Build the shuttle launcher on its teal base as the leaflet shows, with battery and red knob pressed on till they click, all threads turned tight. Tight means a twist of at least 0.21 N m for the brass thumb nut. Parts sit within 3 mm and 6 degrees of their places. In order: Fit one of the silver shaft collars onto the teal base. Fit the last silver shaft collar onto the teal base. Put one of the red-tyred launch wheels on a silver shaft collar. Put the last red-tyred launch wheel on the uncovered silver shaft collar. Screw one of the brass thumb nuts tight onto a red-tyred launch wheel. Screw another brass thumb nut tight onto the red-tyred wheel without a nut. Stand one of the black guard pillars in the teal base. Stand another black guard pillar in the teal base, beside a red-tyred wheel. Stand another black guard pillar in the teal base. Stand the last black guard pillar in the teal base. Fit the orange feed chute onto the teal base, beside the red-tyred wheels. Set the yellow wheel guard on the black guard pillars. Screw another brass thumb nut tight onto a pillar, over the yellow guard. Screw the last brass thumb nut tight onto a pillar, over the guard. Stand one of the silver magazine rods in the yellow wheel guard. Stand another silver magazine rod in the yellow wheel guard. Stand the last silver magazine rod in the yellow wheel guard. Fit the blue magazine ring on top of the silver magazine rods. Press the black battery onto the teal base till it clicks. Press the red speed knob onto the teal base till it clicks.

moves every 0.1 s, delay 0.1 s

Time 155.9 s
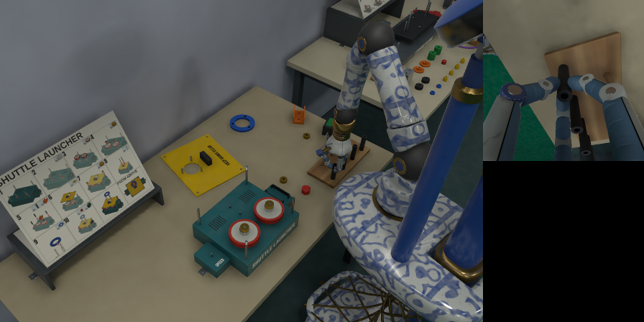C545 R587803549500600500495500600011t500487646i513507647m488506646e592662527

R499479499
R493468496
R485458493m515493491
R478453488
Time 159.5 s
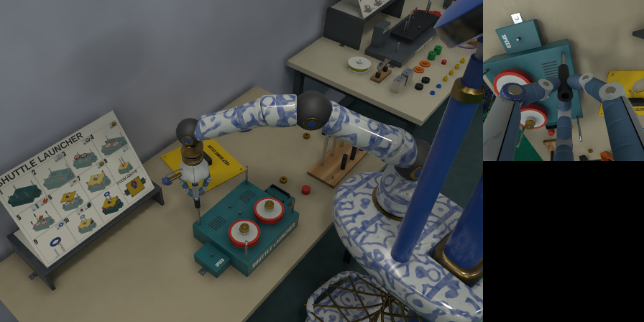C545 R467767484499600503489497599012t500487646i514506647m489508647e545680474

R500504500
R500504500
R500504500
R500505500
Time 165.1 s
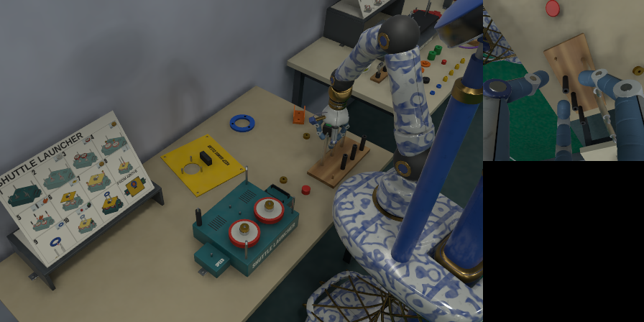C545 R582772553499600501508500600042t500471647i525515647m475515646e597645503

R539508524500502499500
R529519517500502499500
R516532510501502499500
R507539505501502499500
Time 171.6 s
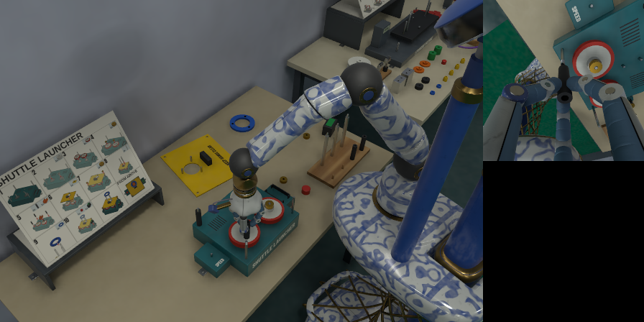C545 R504763451502600503515496599011t500489646i512507646m486508646e568654465

R500501500
R500503500
R499504499
R499504499
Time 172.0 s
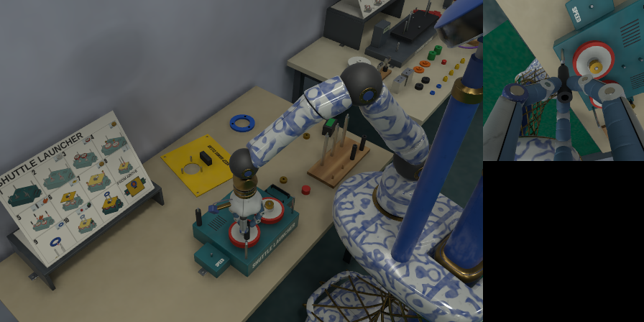C545 R504764451502600503515497599012t500489646i512506647m486508646e568654464

R500504499
R500504500
R500505500
R500505500
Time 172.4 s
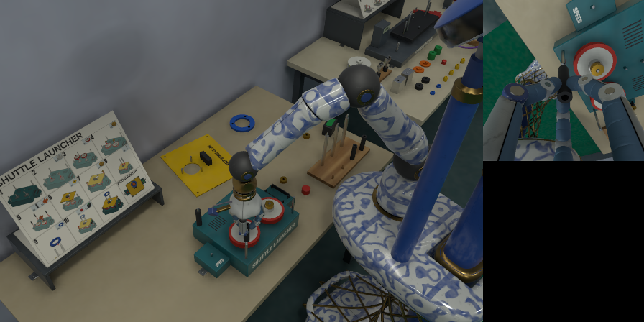C545 R504766451502600503515497599012t500489646i512506647m486508646e567655464

R500504500
R500504500
R500504500
R500504501
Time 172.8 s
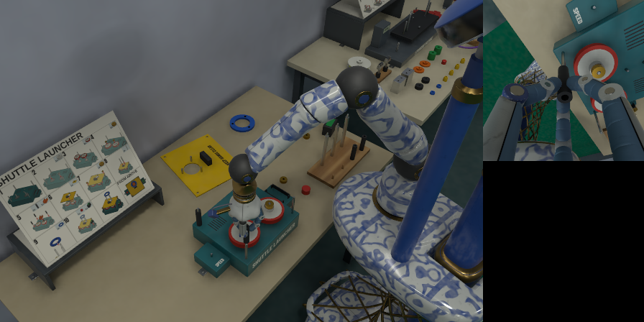C545 R504768451502600503515497599012t500489646i512506647m486508646e566656464

R500503501
hold
hold
hold
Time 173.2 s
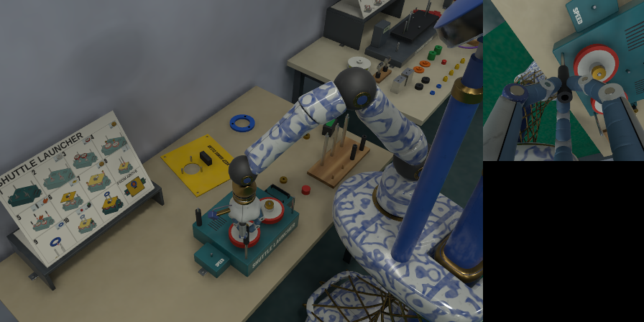C545 R504769451502600503515497599012t500489646i512506647m486508646e565656464

R501509500500500499500
R500519500
R499527500
R500533500501500500500
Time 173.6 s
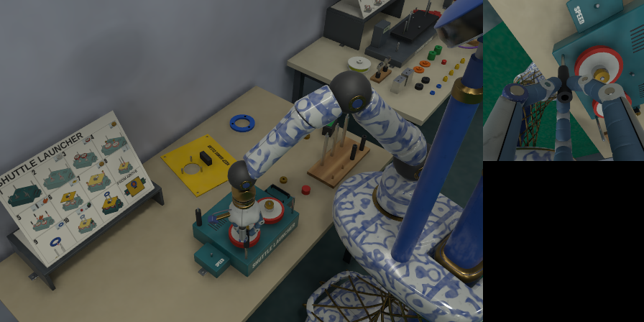C545 R504775451503600503515496599012t500489646i512506647m486508646e563658463

R501531500t499508496i490495494m511494494
R501525500t499509495i489494493m513493493
R501517500t499508496i490495494m512494494
R500511500t499507496i491495495m511495494
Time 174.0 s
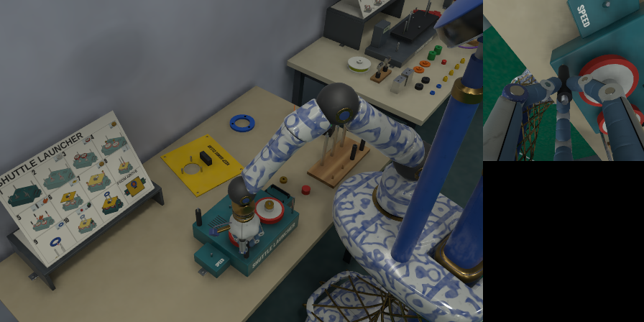C545 R504788451503600504515495599011t500489646i511506646m485508646e556665461

R500505500t499507497
Rt499507496
hold
hold
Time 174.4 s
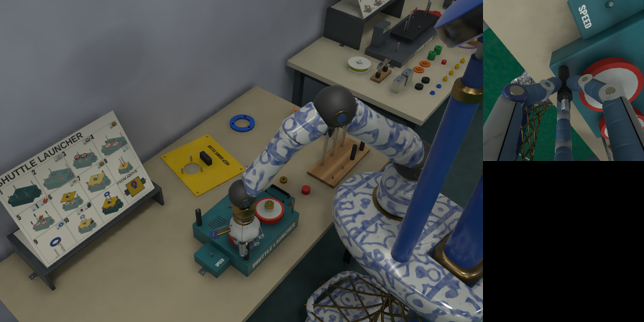C545 R504790451503600504515496599012t500489646i512506646m486508646e555667461

Rt500504499i495498498m505497498
R500498501t500500501i499500500m500500501
Rt500499500i501500500m499500500
R500497500t500498499i501501499m499501499
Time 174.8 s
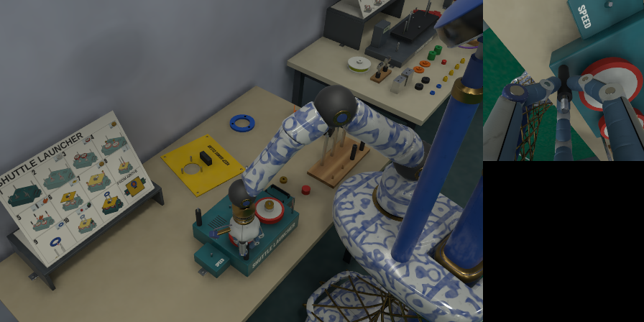C545 R504789451503600504515496599014t500487647i512507647m484509647e555667461

R500491500500501500500t500498499i502501499m499501499
R500483500t500497500i502501500m498502500
R501472501500503500500t500490500i508505500m492505500
R502465503500506500500t500486501i511507501m489506501
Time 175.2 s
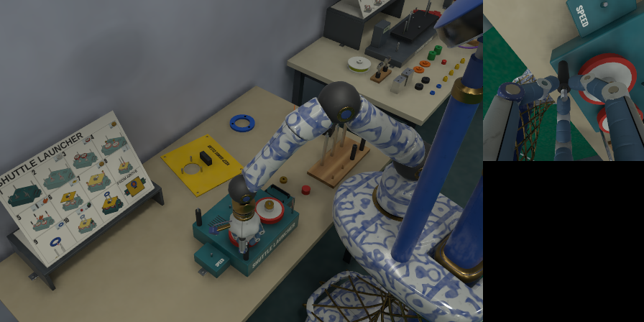C545 R504784451503600504516496599019t500484646i514508646m483510646e557664461

R508469510500507500500t500488500m492504500
R515479519500507500500m497502500
R523489531500508500500t500498500
R530496540500508500500m501500500
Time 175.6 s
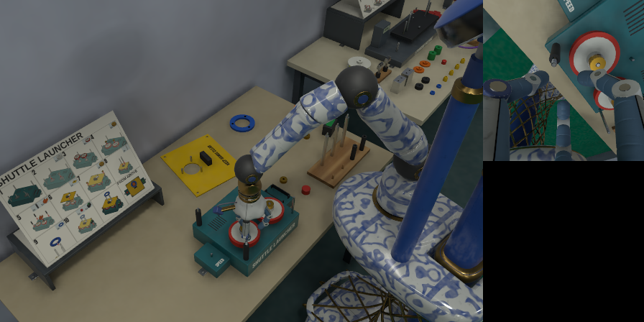C545 R510772460502600503529496596042t500471646i525514647m474515646e568654466

R533499545500509500500
R535500546500509500500
R535500546500509500500
R535500547500509500500
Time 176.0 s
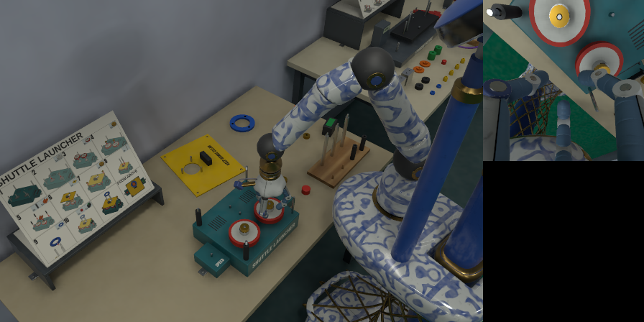C545 R524772477501600503540497592042t500471647i525514647m475515646e575649472

R535500546500509499500
R536499546500509499500
R537499545500509500500
R537500545501509500500
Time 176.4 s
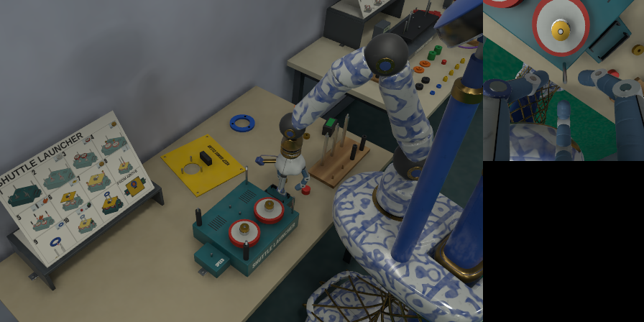C545 R542772501501600501554498584042t500471647i525514647m475515646e586644481

R536500545501509500500
R536500544500509500500
R537500544500509500500
R537500544500509499500
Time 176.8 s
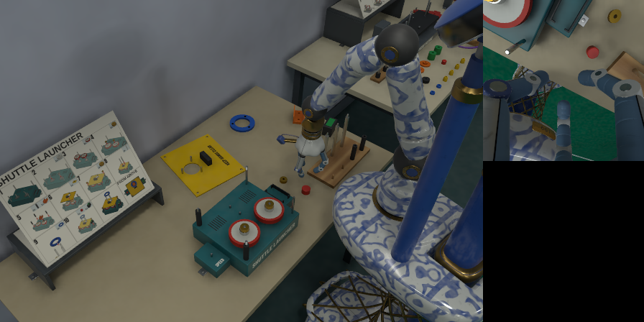C545 R557772518500600501564499577042t500471647i525514647m475515646e591642487

R537500544501509499500
R537502544501509500500
R538505544500509500500
R538508543500509500500
